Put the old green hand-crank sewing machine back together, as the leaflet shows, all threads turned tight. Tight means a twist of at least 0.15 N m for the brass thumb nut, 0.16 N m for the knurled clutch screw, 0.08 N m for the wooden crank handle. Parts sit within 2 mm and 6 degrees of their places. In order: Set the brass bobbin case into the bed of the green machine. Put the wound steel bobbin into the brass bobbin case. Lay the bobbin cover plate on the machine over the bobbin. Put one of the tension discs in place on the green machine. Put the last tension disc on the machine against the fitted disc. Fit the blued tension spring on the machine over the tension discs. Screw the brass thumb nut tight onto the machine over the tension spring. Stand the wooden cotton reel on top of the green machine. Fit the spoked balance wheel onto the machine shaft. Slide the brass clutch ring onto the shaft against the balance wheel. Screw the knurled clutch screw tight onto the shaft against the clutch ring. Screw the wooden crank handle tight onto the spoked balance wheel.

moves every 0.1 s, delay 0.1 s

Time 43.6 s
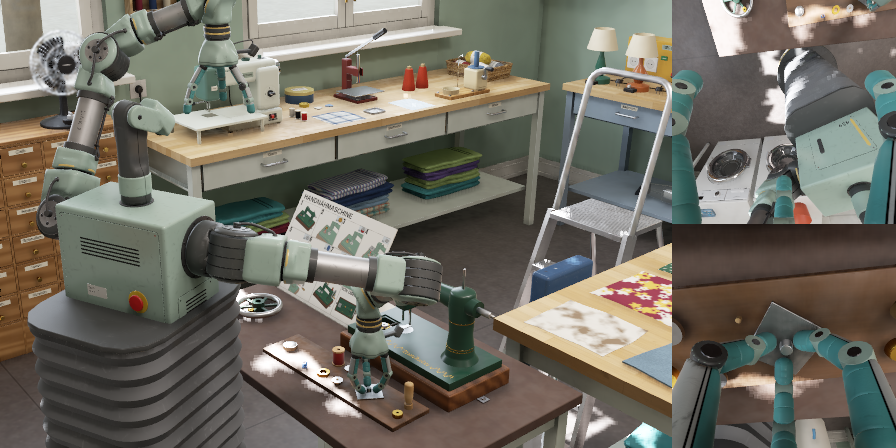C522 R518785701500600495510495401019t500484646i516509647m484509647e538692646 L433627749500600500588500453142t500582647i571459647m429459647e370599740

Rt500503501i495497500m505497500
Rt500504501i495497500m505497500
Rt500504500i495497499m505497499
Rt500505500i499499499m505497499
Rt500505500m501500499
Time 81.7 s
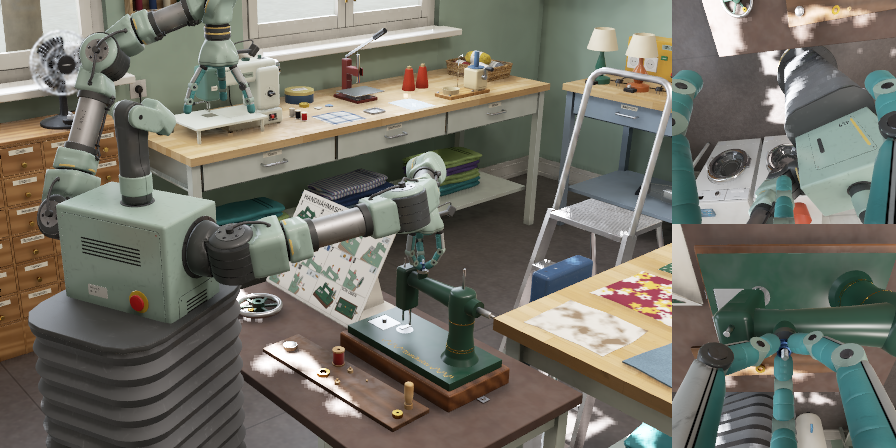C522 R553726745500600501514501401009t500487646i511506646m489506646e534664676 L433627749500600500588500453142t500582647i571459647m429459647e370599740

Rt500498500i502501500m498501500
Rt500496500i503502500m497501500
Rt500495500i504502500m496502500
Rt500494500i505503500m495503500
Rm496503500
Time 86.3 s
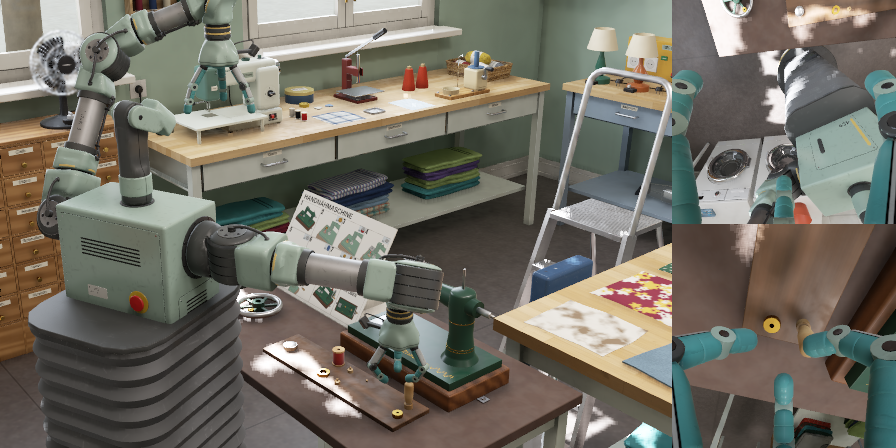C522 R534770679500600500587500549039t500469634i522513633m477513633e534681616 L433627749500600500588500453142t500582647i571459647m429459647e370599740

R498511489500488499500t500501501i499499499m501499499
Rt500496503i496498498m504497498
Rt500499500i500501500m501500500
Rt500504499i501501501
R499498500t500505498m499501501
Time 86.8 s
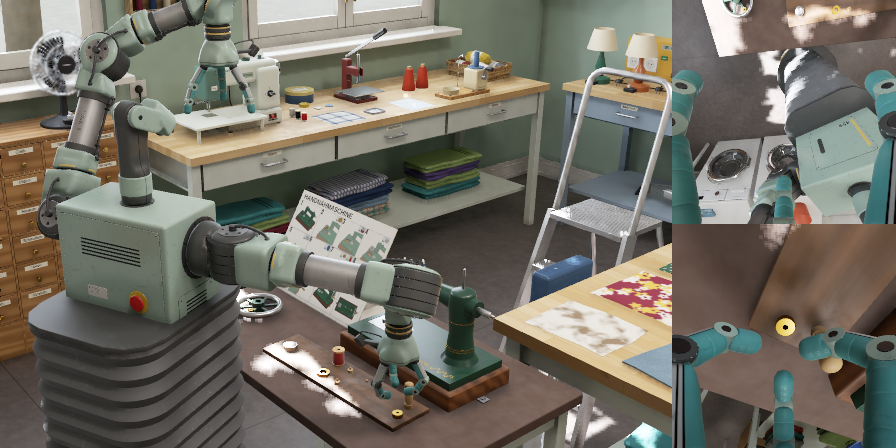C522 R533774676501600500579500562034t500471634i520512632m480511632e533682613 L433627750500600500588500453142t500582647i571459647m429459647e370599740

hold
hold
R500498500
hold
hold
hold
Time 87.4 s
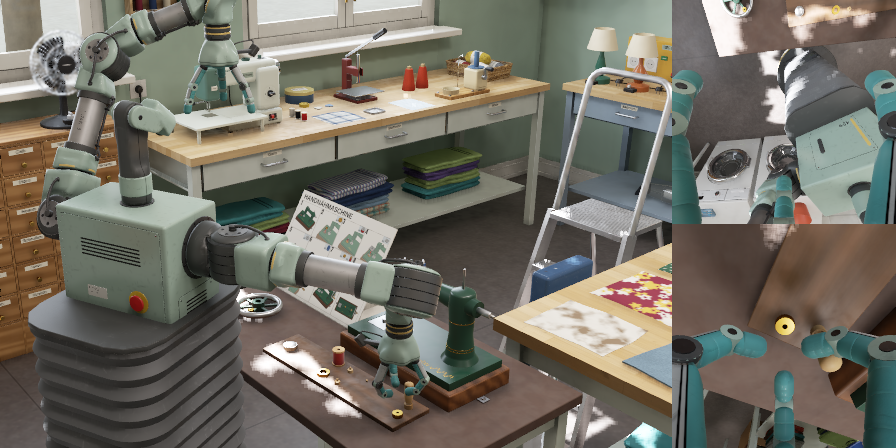C522 R534774676500600500579500562033t500475633i521512633m479512633e533682614 L433627749500600500588500453142t500582647i571459647m429459647e370599740

R499508500
R499517500
R499524499
R499526499
R499525499500500501500
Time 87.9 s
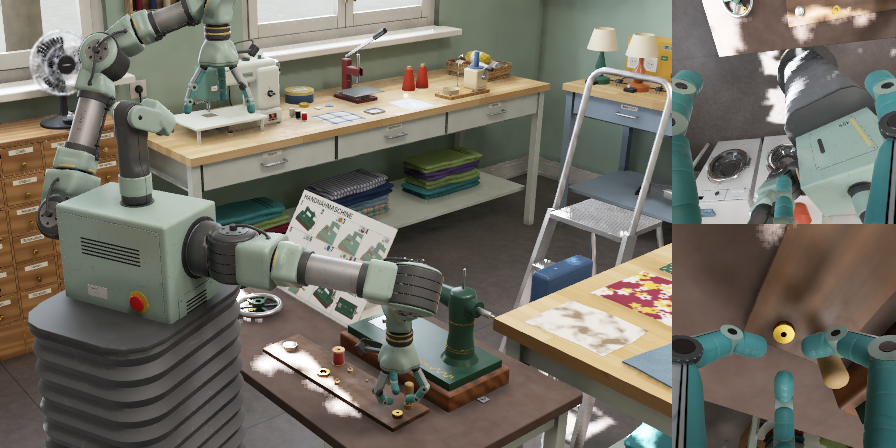C522 R534781676500600500579500562033t500475633i521513633m479512633e534682616 L433627749500600500588500453142t500582647i571459647m429459647e370599740

R499523500
R499518500
R499512500
R499506499
hold
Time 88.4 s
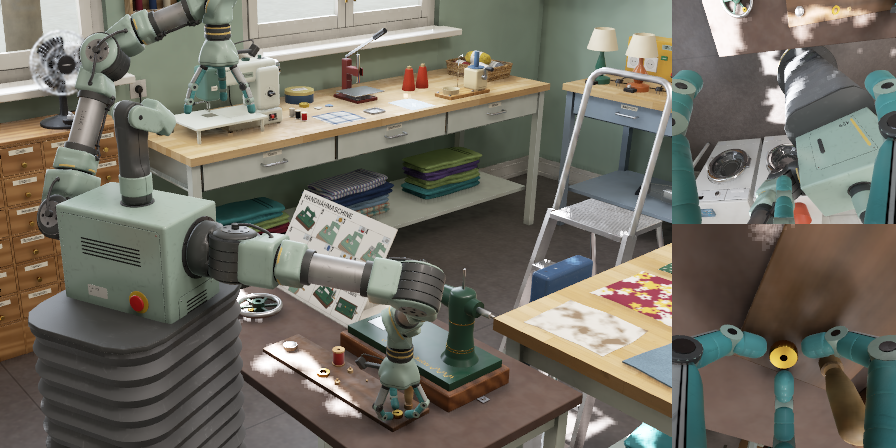C522 R534790676499600500579501562033t500475633i521513633m479512633e536685622 L433627750500600500588500453142t500582647i571459647m429459647e370599740

hold
hold
Rt500504500i496498500m504498500
Rt500505500i496497500
Ri495497500m504497500
Rt500504500i495497500m504497500
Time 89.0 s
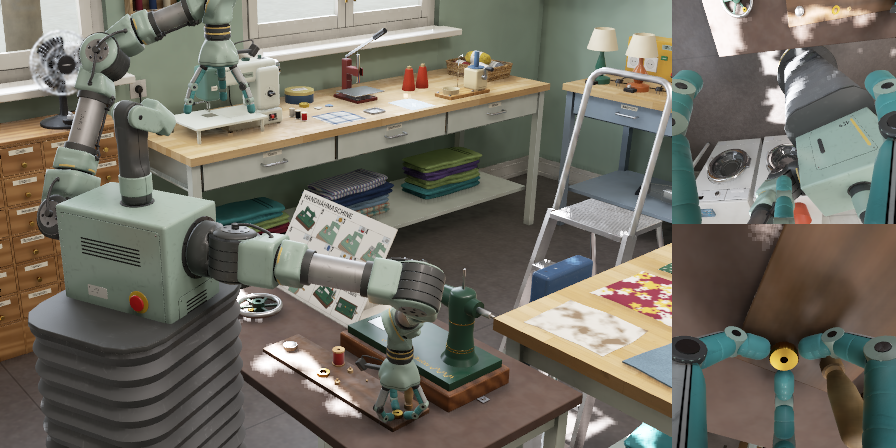C522 R534790676499600500579500562026t500479633i518511633m482511633e536685622 L433627749500600500588500453142t500582647i571459647m429459647e370599740

Rt500503500i495497500m504497500
Rt500499500i500500499m505498500
Rt500500498i497498497m502499498
Rt500503497i495497496m505498496
Rt500503498i495498497m503498497
Ri496498498
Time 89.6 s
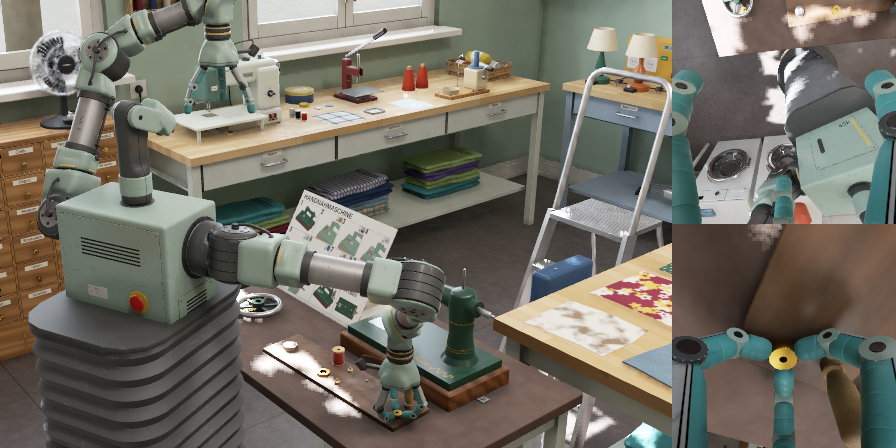C522 R534790676499600500579500562021t500480632i516509632m485509632e536685622 L433627749500600500588500453142t500582647i571459647m429459647e370599740

hold
R498494500
R498488500
R497479500
R496470500500501499500
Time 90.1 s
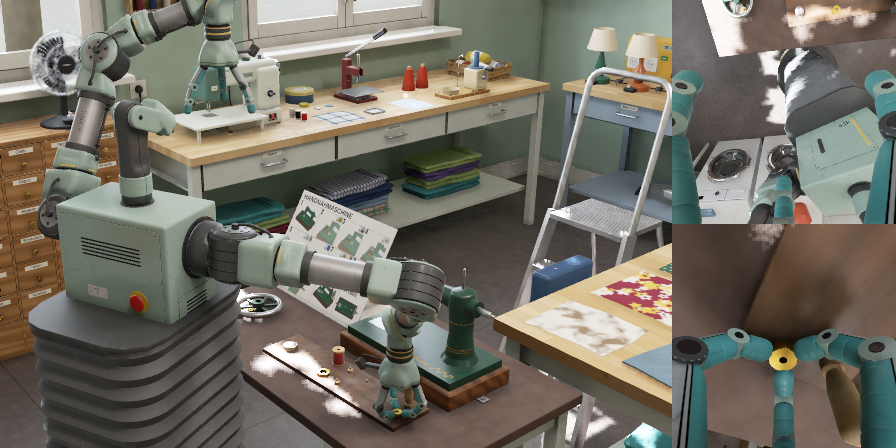C522 R534789676499600500579500562020t500481632i516509632m485508632e536684622 L433627750500600500588500453142t500582647i571459647m429459647e370599740

R493458506500504499500
R491450513500507500500
R496446527500508500500
R503447537500508500500i496498498
R510449546500507500500t500503499i495497498m504498498
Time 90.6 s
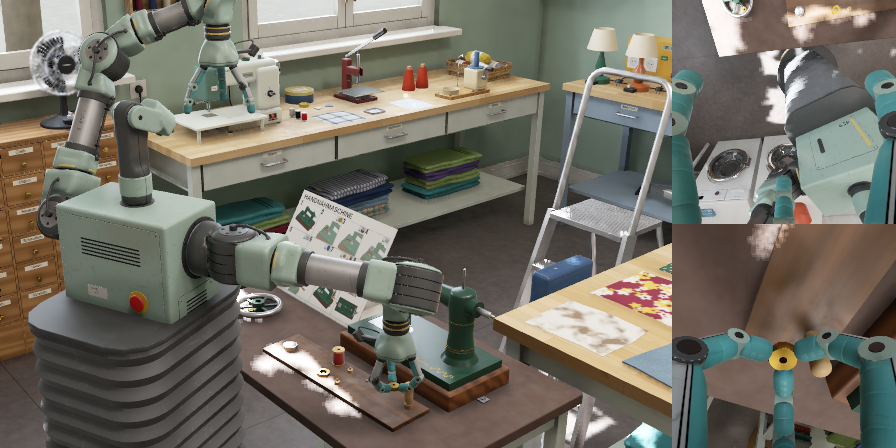C522 R532772680500600500583500556020t500481632i516509632m485508632e534681617 L433627749500600500588500453142t500582647i571459647m429459647e370599740

R512450548499507500500t500502499
R513450549499506500500i497498498m503498498
R513450548500506500500
R513449548500507500500
R512450548500507500500
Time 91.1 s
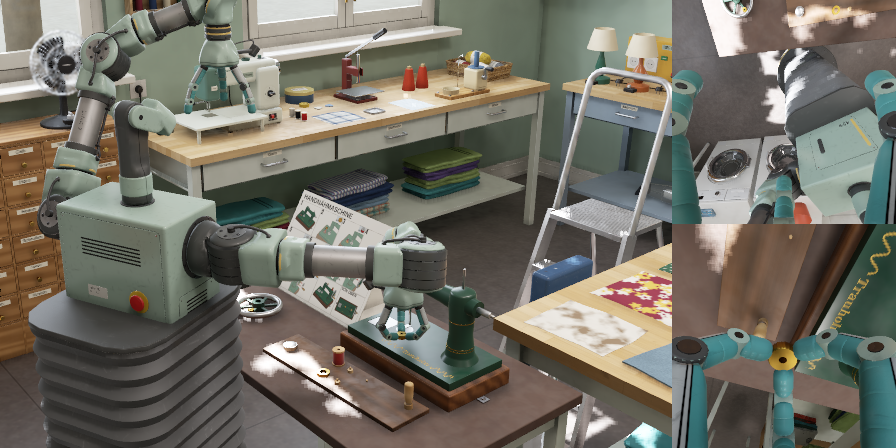C522 R538750701500600500588500548020t500480632i516508632m485508632e538676632 L433627750500600500588500453142t500582647i571459647m429459647e370599740

R512450549500507499500
R513450549500506499500
R513450549500507499500
R513452549500507500500
R514460550500507499500
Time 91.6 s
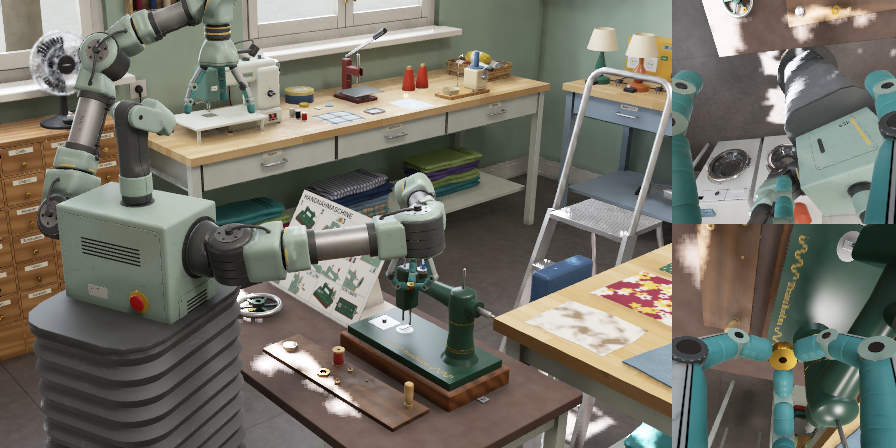C522 R545729722500600499592500538020t500480632i516508632m485508632e539666652 L433627750500600500588500453142t500582647i571459647m429459647e370599740

R515471550501508499500
R514486544501507499500
R512496534501506499500i496498498
R507501520500504499500t500503499
Ri495497498m504497497
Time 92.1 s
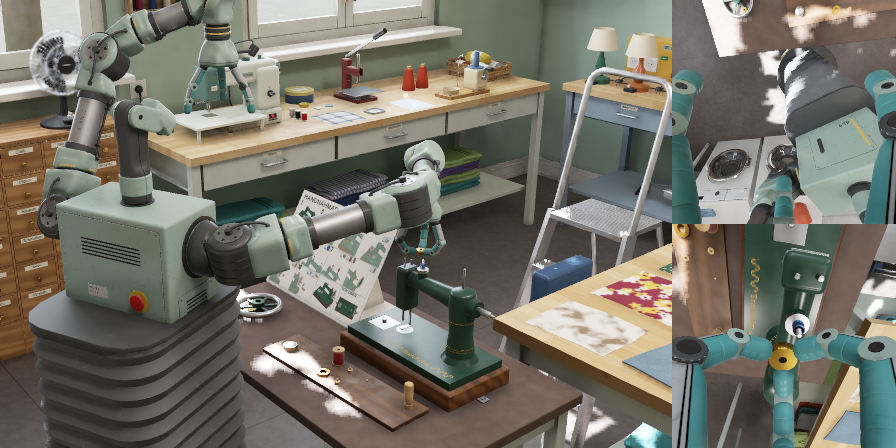C522 R552718743500600500596500528020t500480632i516508632m485508632e534660674 L433627750500600500588500453142t500582647i571459647m429459647e370599740

R500499501
hold
Rt500502498i497498498m503499498
hold
Rt500502499
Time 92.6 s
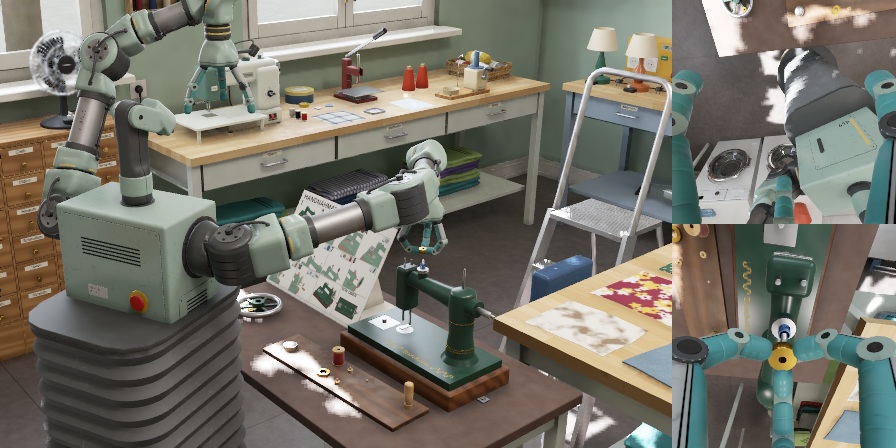C522 R553719745501600500597500526020t500480632i516508633m485508632e533660677 L433627749500600500588500453142t500582647i571459647m429459647e370599740

hold
hold
R497498499
hold
hold
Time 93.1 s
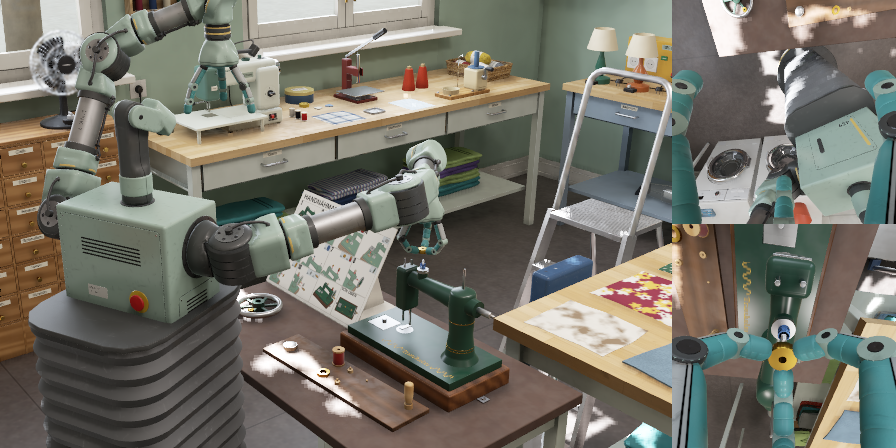C522 R553719745501600500597500526020t500480632i516508633m485508632e533660677 L433627750500600500588500453142t500582647i571459647m429459647e370599740

hold
R499505499m502498499
R500512499
R500516499
R500514500
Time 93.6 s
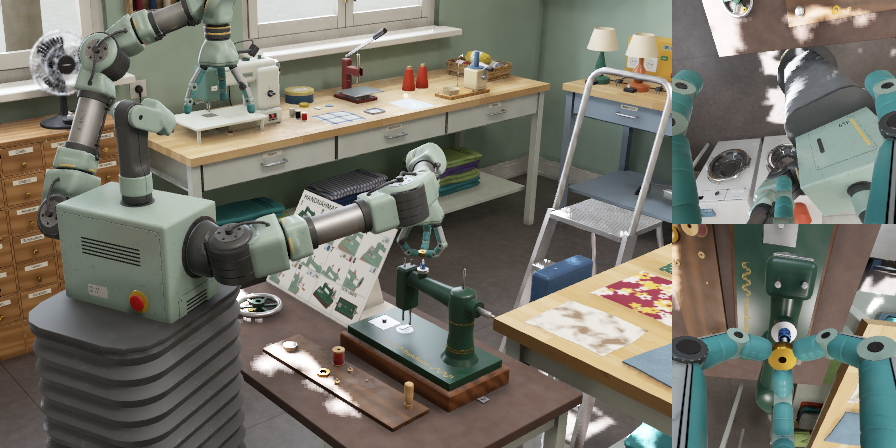C522 R553721745501600500597500526020t500480633i516508632m484508632e533661677 L433627750500600500588500453142t500582647i571459647m429459647e370599740

R499509499
R498506499
hold
hold
hold
R498499499500524500500t500504498i495497497m505497497
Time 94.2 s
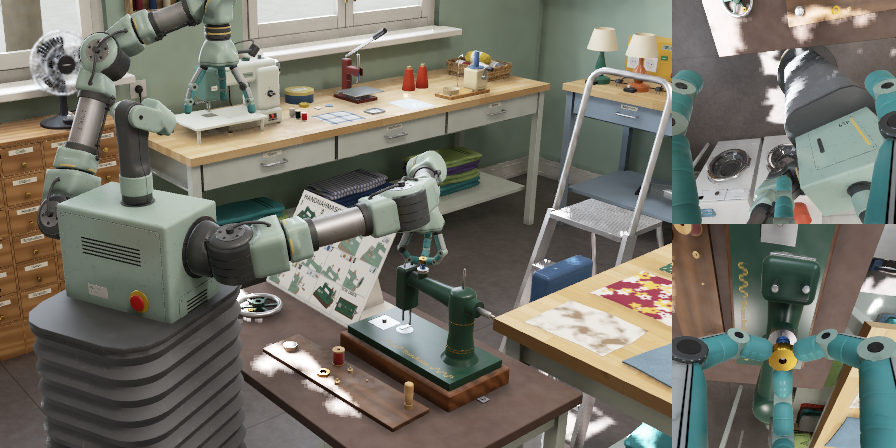C522 R553725745501600500597499526020t500480632i516508632m484508632e534664676 L433627749500600500588500453142t500582647i571459647m429459647e370599740

R498499499500548500500i494496496m506496496
R498499499501566500500
R498499500501571499500t500504498
R498499500501572499500
R498499500500572500500
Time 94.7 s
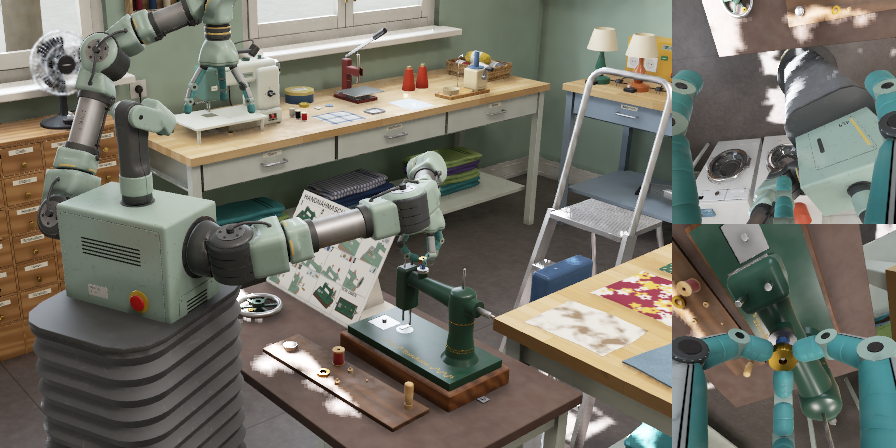C522 R553726745500600500592500461019t500481632i515508632m485508632e534666676 L433627749500600500588500453142t500582647i571459647m429459647e370599740

R498499500500571500500
R498499500500571500500
R498499500500572499500
R498499500500572499500
R499499500500572499500
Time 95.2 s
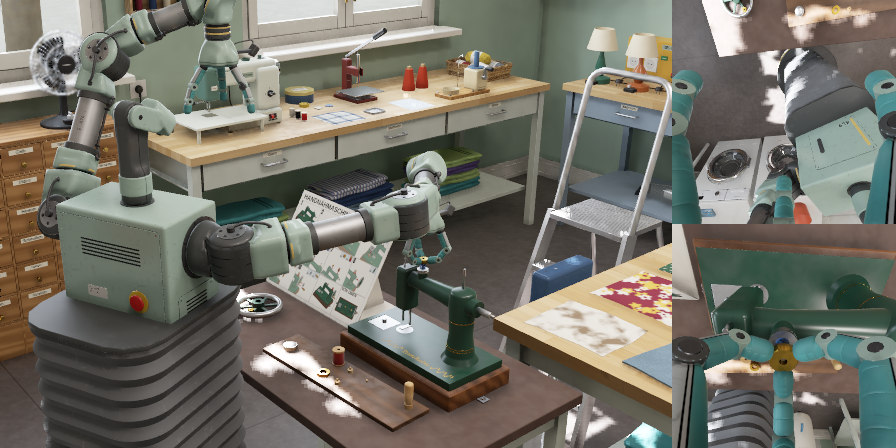C522 R553726745500600500509500400019t500481632i515508632m485508632e534668676 L433627749500600500588500453142t500582647i571459647m429459647e370599740

R499499500501572499500
R499499500501572499500
R499499500501572500500
R499499500500572500500
R499499500500572500500
